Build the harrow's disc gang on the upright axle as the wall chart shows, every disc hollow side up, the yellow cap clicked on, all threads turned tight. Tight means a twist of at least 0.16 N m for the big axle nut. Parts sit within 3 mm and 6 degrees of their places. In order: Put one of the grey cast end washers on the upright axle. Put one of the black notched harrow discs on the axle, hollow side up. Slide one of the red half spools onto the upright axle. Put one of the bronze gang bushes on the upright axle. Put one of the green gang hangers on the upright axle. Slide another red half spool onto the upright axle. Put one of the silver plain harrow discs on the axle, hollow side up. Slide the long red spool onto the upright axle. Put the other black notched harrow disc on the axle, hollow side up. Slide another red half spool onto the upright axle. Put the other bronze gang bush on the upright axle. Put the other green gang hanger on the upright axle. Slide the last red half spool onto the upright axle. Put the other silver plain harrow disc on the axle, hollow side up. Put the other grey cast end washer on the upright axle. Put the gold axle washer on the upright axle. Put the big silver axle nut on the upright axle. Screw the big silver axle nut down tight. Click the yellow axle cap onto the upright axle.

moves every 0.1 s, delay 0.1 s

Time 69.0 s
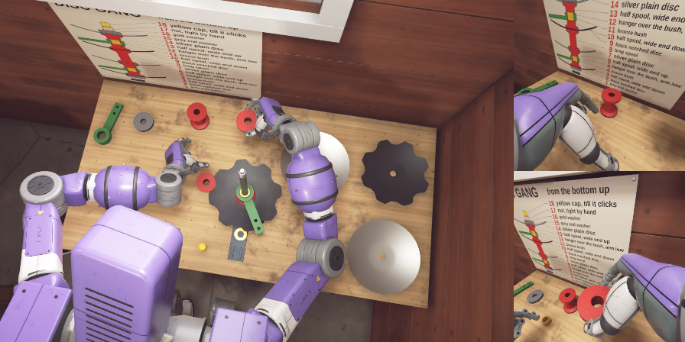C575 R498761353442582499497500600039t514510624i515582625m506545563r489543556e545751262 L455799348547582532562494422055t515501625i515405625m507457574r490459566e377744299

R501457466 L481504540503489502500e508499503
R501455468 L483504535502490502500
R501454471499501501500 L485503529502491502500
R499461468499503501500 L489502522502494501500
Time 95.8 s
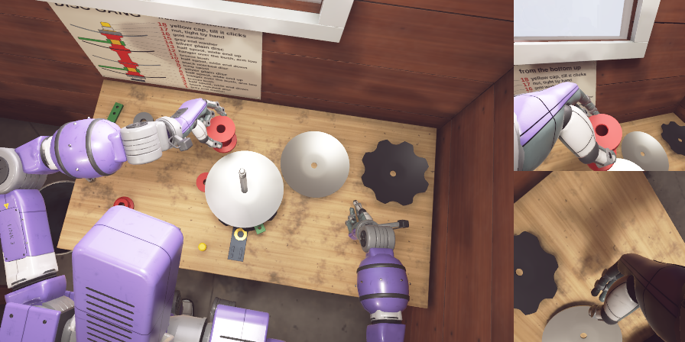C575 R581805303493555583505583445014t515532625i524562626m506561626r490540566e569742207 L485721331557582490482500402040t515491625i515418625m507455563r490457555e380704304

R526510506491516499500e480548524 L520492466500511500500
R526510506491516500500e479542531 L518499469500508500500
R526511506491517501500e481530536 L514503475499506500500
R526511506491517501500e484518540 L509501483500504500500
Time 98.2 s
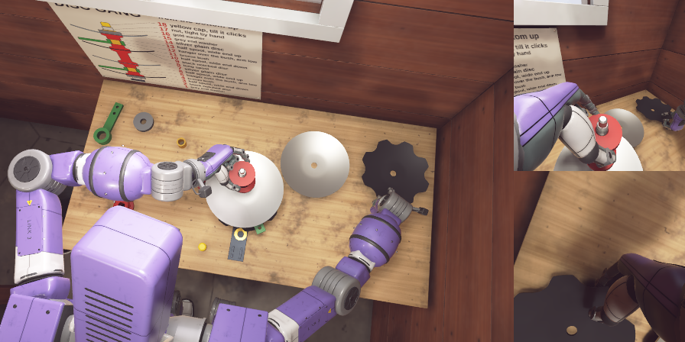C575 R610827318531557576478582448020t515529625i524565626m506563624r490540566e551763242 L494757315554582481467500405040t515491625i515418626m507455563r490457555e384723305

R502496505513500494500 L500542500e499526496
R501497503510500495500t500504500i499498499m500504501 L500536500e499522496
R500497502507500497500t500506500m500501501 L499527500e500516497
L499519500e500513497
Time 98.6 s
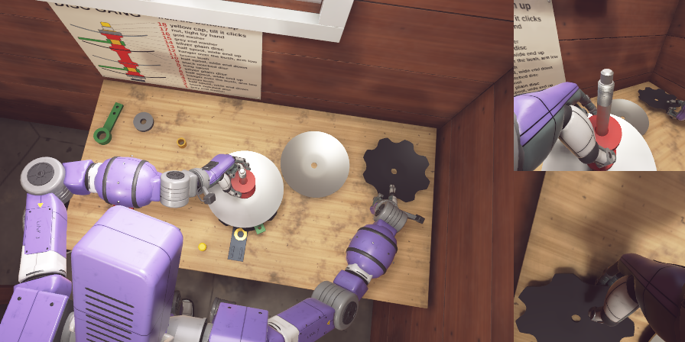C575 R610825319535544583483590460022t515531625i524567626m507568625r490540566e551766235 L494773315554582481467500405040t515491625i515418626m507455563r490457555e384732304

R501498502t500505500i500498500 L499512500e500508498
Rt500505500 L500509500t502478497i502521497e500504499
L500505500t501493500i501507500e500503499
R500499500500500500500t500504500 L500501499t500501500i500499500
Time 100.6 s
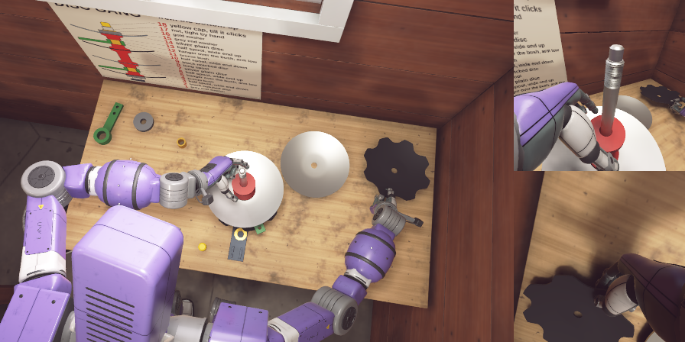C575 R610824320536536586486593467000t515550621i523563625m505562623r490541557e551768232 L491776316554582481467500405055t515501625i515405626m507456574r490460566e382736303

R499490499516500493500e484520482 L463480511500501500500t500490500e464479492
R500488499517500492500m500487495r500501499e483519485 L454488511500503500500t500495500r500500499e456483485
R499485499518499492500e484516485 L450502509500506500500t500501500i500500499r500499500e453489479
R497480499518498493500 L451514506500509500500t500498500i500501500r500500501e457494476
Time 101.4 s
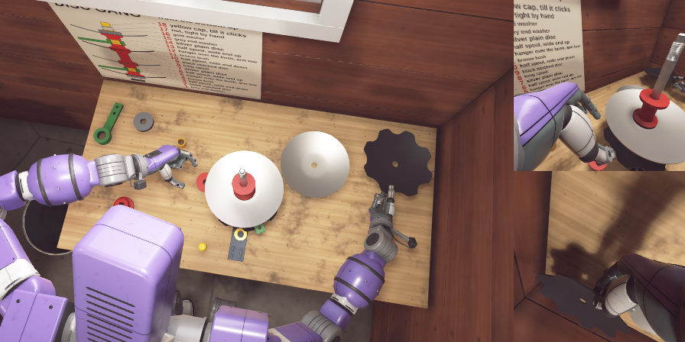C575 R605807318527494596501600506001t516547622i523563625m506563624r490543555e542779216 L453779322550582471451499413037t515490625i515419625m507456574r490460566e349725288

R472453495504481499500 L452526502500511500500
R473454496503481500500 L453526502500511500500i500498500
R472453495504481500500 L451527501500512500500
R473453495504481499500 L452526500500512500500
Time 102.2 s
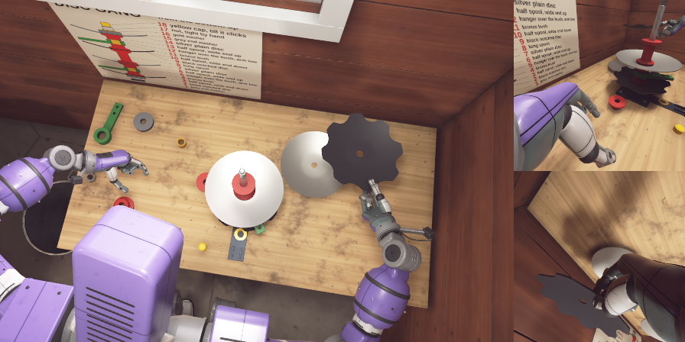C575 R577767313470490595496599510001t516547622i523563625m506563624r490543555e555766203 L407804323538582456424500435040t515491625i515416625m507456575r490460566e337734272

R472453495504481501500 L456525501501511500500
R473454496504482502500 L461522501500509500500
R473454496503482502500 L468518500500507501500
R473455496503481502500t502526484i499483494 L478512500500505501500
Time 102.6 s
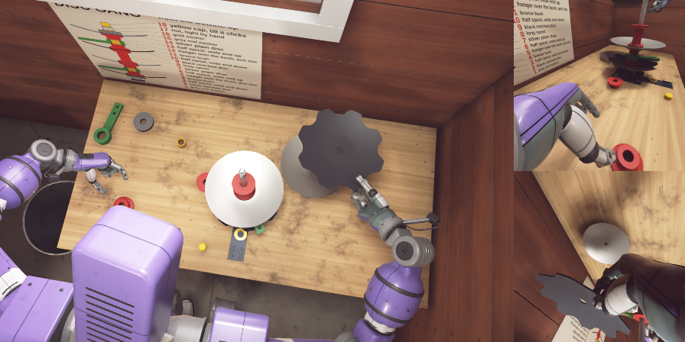C575 R566750312448488585493599510001t516547622i523563625m506563624r490543555e560760205 L391813323532582452417500445040t515491625i515416625m507456575r490460566e339738273

R471456496503481502500 L487507500500504501500
R469461496503483502500 L495503500
R466470495503485502500
R463480495503487502500e504492504
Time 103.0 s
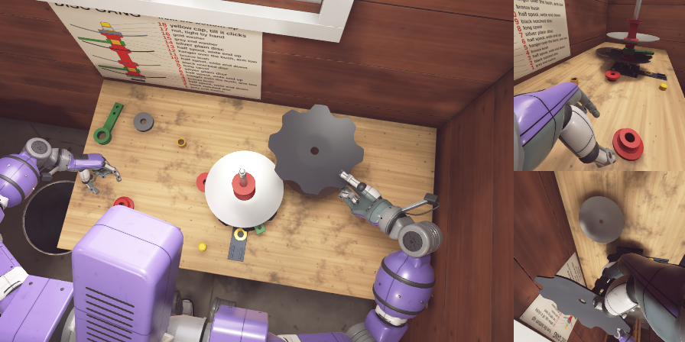C575 R552733309428487568490599509001t516547622i524563625m506563624r490543555e566750211 L387815323530582451414500449040t515491625i515416625m507456575r490460566e340740274

R462489496502490502500e501497500
R461496496502492502500e498504501
R463501496502493502500
R463504496501494502500
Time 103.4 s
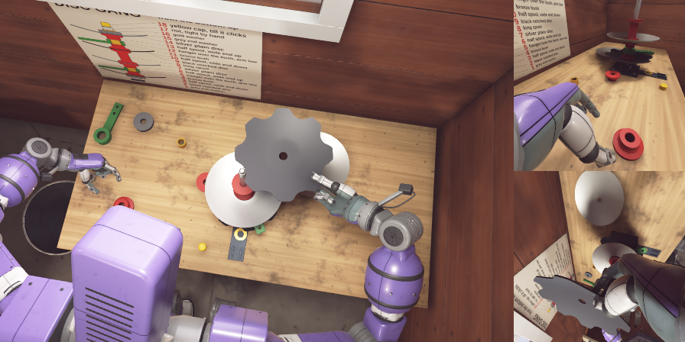C575 R532730306418487556489599507001t516547622i524563625m506563624r490543555e567748213 L387815323529582451414500449040t515491625i515416625m507456575r490460566e340740274

R464503496501495502500
R465503496502495503500
R471503497502496503500
R478502498502497502500
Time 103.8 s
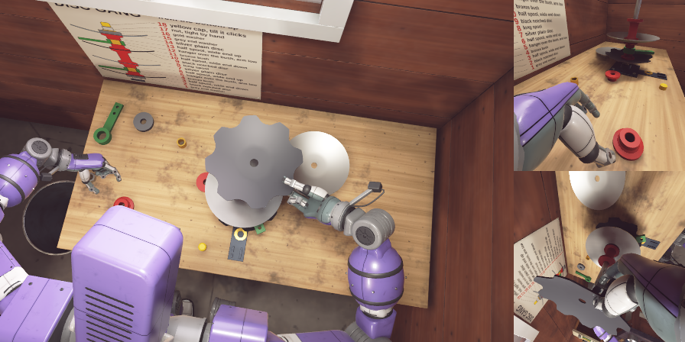C575 R519732305415486550488599507001t516547622i524563625m506563624r490543555e566750213 L387815323529582451414500449040t515491625i515416625m507456575r490460566e340740274

R487501499501498502500
R494500499501499502500
hold
R500498500502500503500
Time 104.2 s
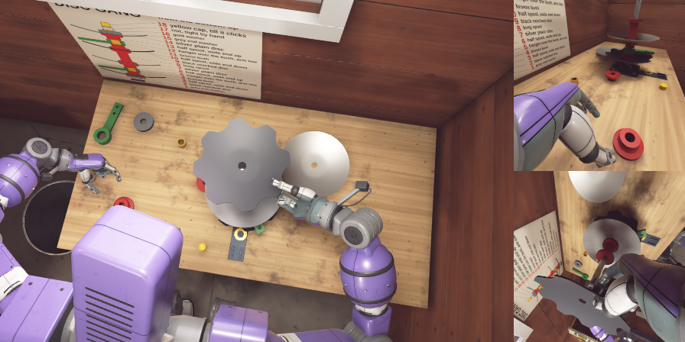C575 R514733304413486548488599506001t516547622i524563625m506563624r490543555e565750214 L387815323529582451414500449040t515491625i515416625m507456575r490460566e340740274

R500498500
R500498500502500503500
hold
hold
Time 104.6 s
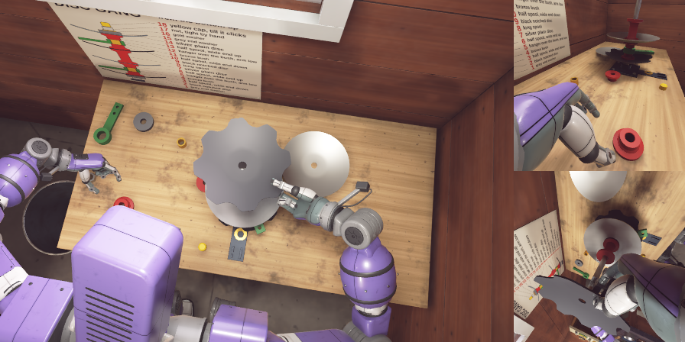C575 R514733304414485548487599507001t516547622i524563625m506563624r490543555e565751214 L387815323529582451414500448040t515491625i515416625m507456575r490460566e340740274

R499503498
R498508496
R498510496
R499509499
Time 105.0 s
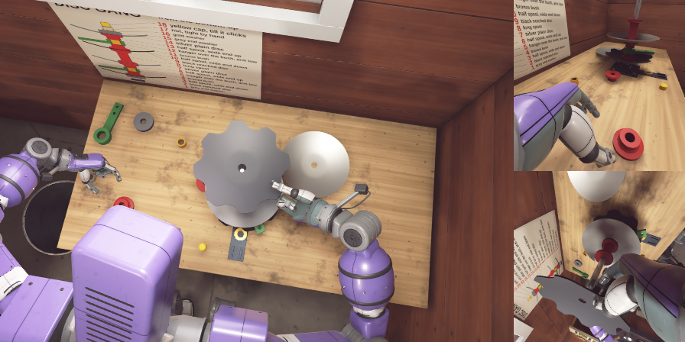C575 R514735303414485548486599507001t516547622i524563625m506563624r490543555e564753212 L387815323529582451414500448040t515491625i515416625m507456575r490460566e340740274

R499511500
R499511500
R499509500
R500508500
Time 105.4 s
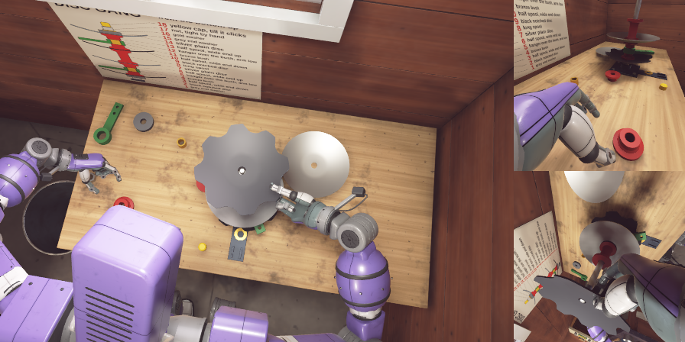C575 R514741303414485548486599507001t516547622i524563625m506563624r490543555e562756210 L387815323529582451414500448040t515491625i515416625m507456575r490460566e340740274

R500508500
R500506500
R499503500
hold
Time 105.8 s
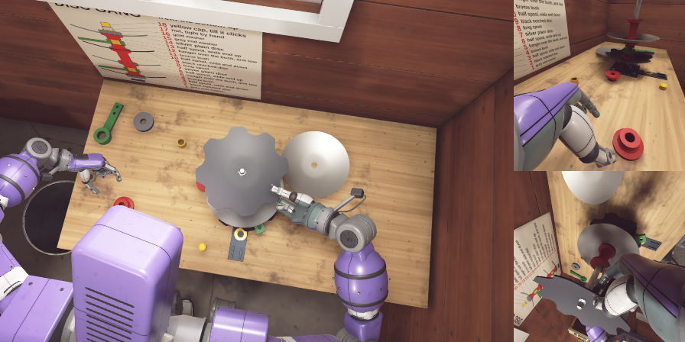C575 R514744303414485548487599507001t516547622i524563625m506563624r490543555e562757210 L387815323529582451414500448040t515491625i515416625m507456575r490460566e340740274

hold
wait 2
R500498499502500503500
R499497499
hold
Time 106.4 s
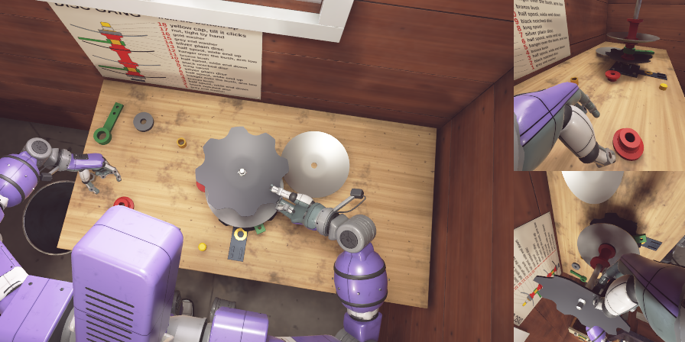C575 R514744303414484548486599508001t516547622i524563625m506563624r490543555e561758209 L387815323529582451414500448040t515491625i515416625m507456575r490460566e340740274

hold
hold
R500507500 L504504493
R500517500 L508509486t500498500i500503500
R499529500e489515494 L512513479t500496500i500505500
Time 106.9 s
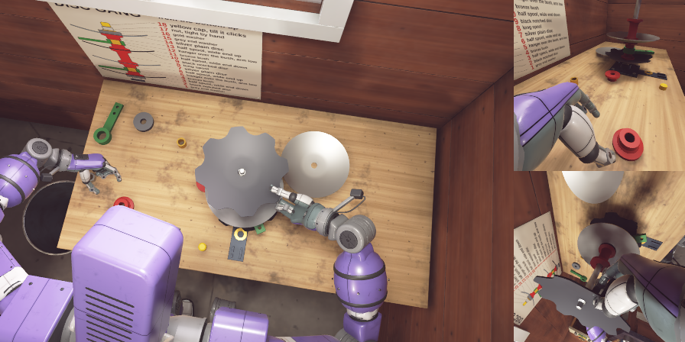C575 R514745303414484548486599508001t516547621i524563625m506563624r490543555e561758209 L387816322529582451414500448040t515491625i515416625m507456575r490460566e340740274

R499536500e487517493 L514515476
R499543500501500501500e486518492 L513519477t500497500
R499541500500500499500e488514495 L510520483t500495500i500504500
R499529500497500494500e498502500 L506518489t500490500i500505500
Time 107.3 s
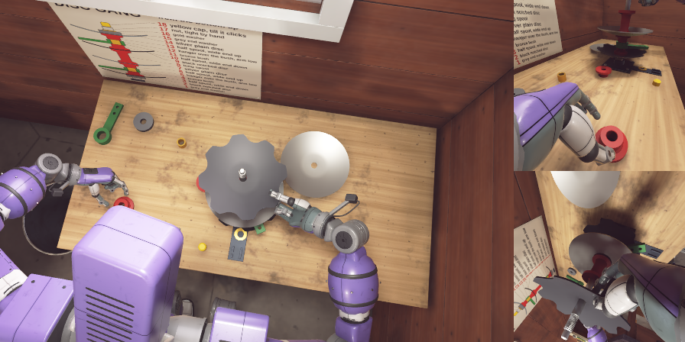C575 R514764303413485548487599507001t516547621i524563625m506564624r490543555e555766205 L393824312529582451414499449033t515487625i515421625m507456575r490460566e338743270

R499515500494500490500e508490505 L503514495t500490500i500505500
R499506500495500490500e509488507 L501509497t500496500i500505500
R500504500495500491500t502521489i498488496m500489496e507491506 Li500501500
R500503499497500494500t501507497i499496499m500497499 Lt500491498i501509499m500500498r500500499
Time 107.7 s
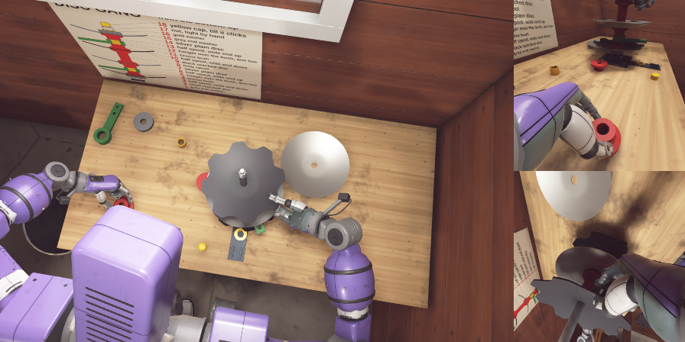C575 R513771303412500548500600500000t515548621i524562624m506563624r490543555e558762206 L394829309529582451414500449023t515480625i515426625m507456575r490460566e339745270

R500502500t500499500i500501500m500502500 Lt501479495i502520495m500500497r500500497
Rt500498500i500502500m500503500 Lt503470490i504529490m500500497
R500500500t500497500i500502500m500503500 Lt502474492i503525492m500500497r500500497
Rt500497500i500502500m500503500 Lm500500497r500500497
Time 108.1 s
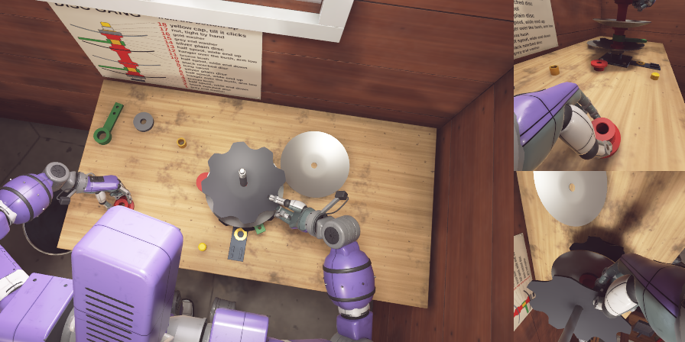C575 R513772303412506548506600497003t516547621i524565625m506564624r490543555e559761207 L395829309529582451414500449020t515478624i515429625m507456572r490460564e339745270

Rt500492501i500504500m500505500r500499502 Lt502477494i503522494m500500497r500500497
Rt499486502i500505500m500505500r500499505 Lt502479495i503520495m500500497r500500497
Rt499485502i499505500m500503501r500499506 Lt502482496i502517496m500500497r500500497
Rt500489502i499501500m500500501r500499505 Lt501485497i501515497m500500497
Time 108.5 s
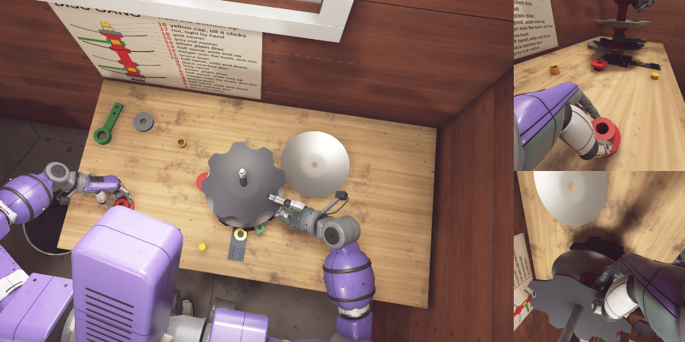C575 R513772303412506548505600498015t515539622i524569625m506569624r490542557e559761207 L395829309529582451414500448020t515478624i516429625m507456568r490460561e339745270

Rt500493501i500498500m500498501r500499505 Lt501487497i501513497m500500497r500499497
R500501500i500496500m500497500r500499504 L500499501t501488498i501511498m500500497
Ri500496500m500497500r500499503 Lt502490498i502510498
Rr500500502 Lm500499498r500499499
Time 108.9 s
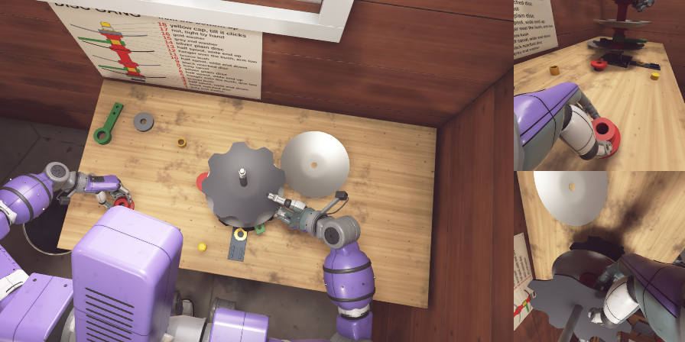C575 R513772303412506548505600498026t515528624i524569625m506568625r490540565e559761207 L395829309529582451414500449021t515478624i515428625m507456564r490459557e339745270

Rr500500501 Li501509498
Lt501489498i501511498r500498499
Lt501486497i501513497
R505500498 L501494500t502479495i502519495
R512499494 L501485500t503475493i503524493
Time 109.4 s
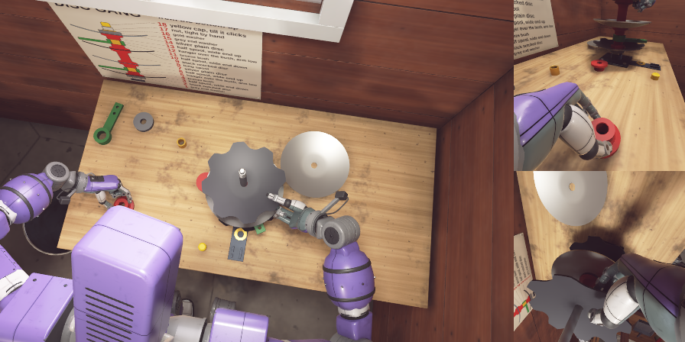C575 R514772303412506548505600498025t515527624i524567625m506567625r490540566e559761207 L395829309529582451414500449021t514478624i515428625m507455563r490457556e339745270

R520497488t500503500i500496500m500495500 L501473499t504474493i504525493
R526494484 L503462495e486476491
R533493486499502498500t500503500 L509456489500499499500t503475493e483471486
R537494491497503495500t500501500i500499500m501500500 L516455481
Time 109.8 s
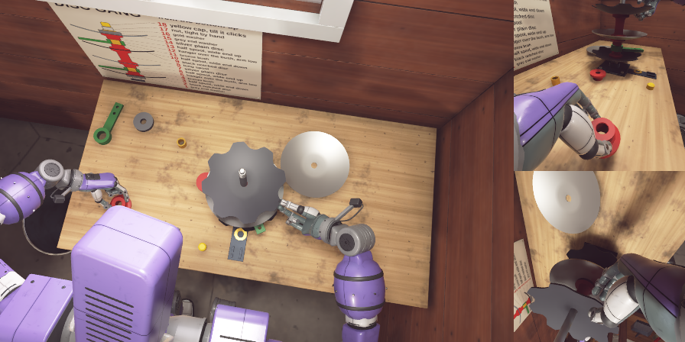C575 R523770298413506548506600497019t515530624i524563625m506563625r490540566e560758202 L396816308529582451414500448020t515478624i515429625m507455563r490457556e335738267

R537504499494505492500t501505499i500498500m500498499 L521456474500498500500
R532519508492507489500t500500501i500499500m500499500 L523458472500498500500
R529529514491509487500t500503499m500498499 L525456474499498499500
R527533516491509486500t501511497i499495499m500494498r500500498 L525454481499498499500
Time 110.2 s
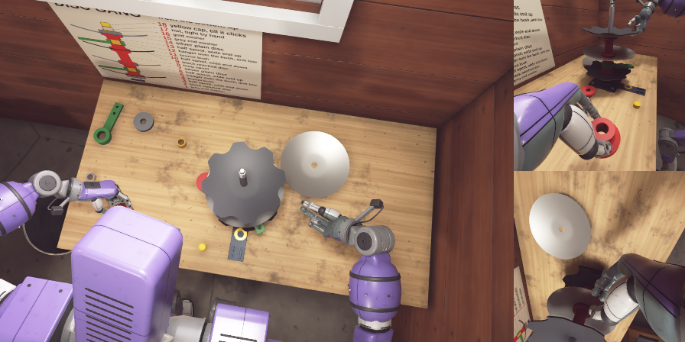C575 R539776299419523554518597487015t515532624i524562625m506561625r490540566e564752201 L405797297531582452416500446020t514478624i515429625m507455563r490457556e328727259

R526533516490509486500t500502500i500499500m500499500r500500501 L523453490499498500500
R527533517489510486500t501507498i500497499m500497499r500500498e502500523 L523450499500497499500
R527533517489510487500t499494502i501502501m500504502r500500501 L522449507500496499500
R526533517489509488500 L522451512499496500500
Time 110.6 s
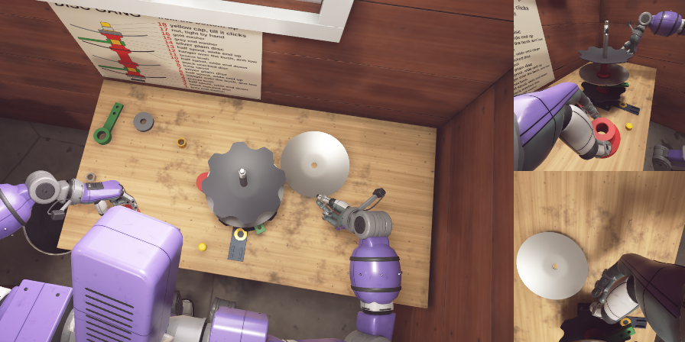C575 R551791306434546559534589469006t516538623i523559624m506558624r490540565e566749210 L416777294533582454418501442020t514478624i515429625m507455563r490457556e326722255

R526534517488509488500 L525453515499494500500
R525534518488509488500i500501500 L529456516500493499500
R523531517489509489500 L532459516500492499500t504474493e514494528
R520526514490508491500 L534461516500490500500e517491531
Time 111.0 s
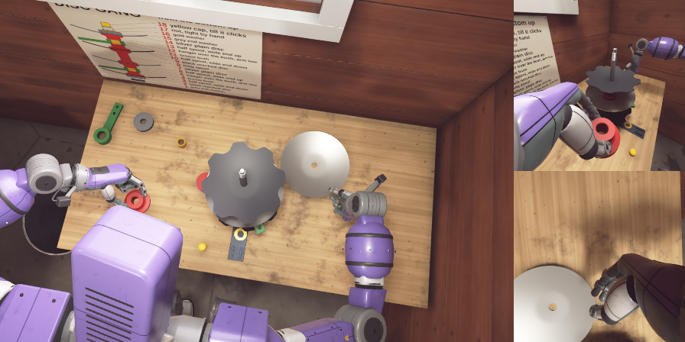C575 R564808314453568556543573448014t515533624i524561625m506561625r490540566e561755227 L429755301538582457425500434020t514478624i515429625m507455563r490457556e330720265

R515521511492506493500 L537462517500489500500e521490534
R510516508494504495500 L539465516500489499500e523490534
R506509505497503497500 L540466515500489499500e527486534
R502504502 L540471514500489499500e529485532
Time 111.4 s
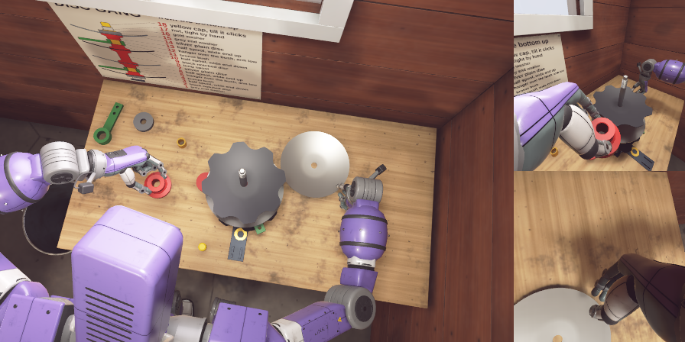C575 R570815318461576552544565438014t515533624i524561625m506562625r490540566e558757236 L446739309544582464436500423020t515477624i515429626m507455563r490457556e341715280

L541477512500491499500e533485531
L543484510500492500500
L542491507500494500500
L541497504501496499500
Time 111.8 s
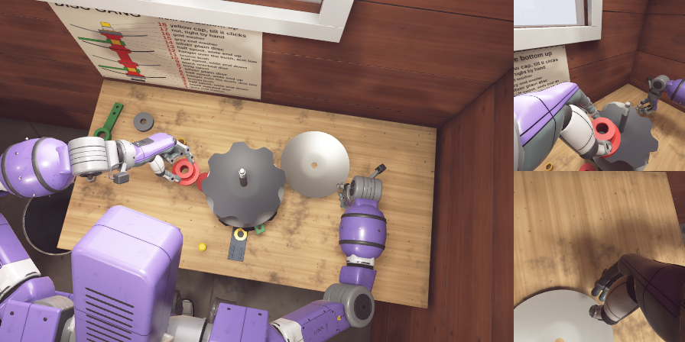C575 R570815318462576553544565438014t515533624i524561625m506562625r490540566e558757236 L463732313547582468445500417020t515477624i515428626m507455563r490457556e352710291

L540501503501496499500
L539503502e535494517
L539504502500497500500
L537504502500497500500t504475493i503525492
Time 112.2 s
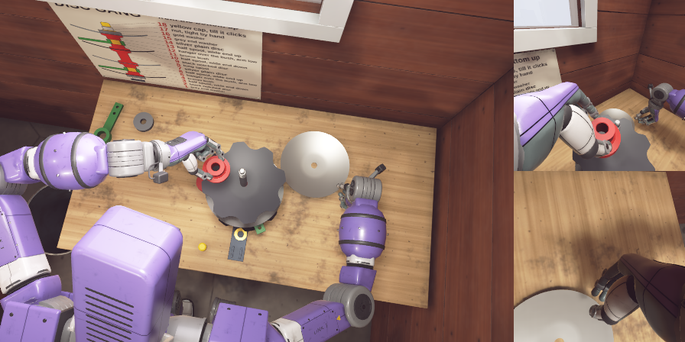C575 R570815318462576553544565438014t515533624i524561625m506562625r490540566e558757236 L483733315549582471449500414020t515477624i515428626m507455563r490457556e372707301

L533503502500498499500
L524502502500498499500
L514501501
L505500500
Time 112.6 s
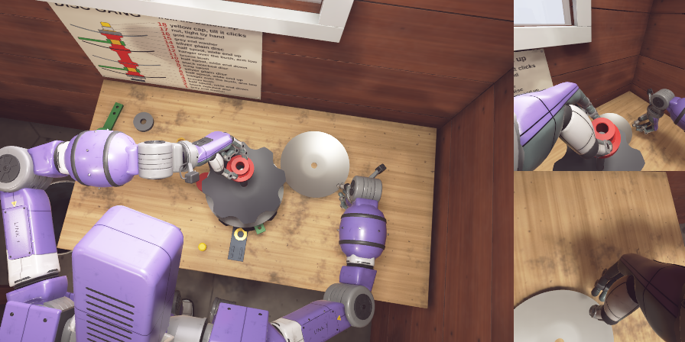C575 R570815318462576553544565438014t515533624i524561625m506562625r490540566e558757236 L493735315550582472451500413020t516477625i514429625m507455563r490457556e381708305

hold
L500499500
L500499500
L499502499
L498508499501500499500
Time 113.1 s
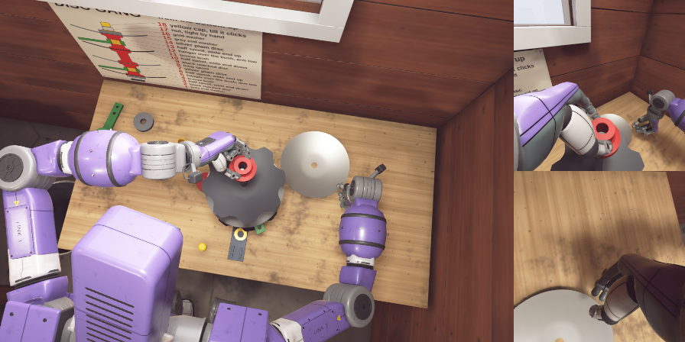C575 R570815318462576553544565438014t515533624i524561625m506562625r490540566e558757236 L494735315550582472452500412020t516477625i514429625m507455563r490457556e383708305

L498513499
L498515499e497508500
L499517499e497507500
L499519500e498509500
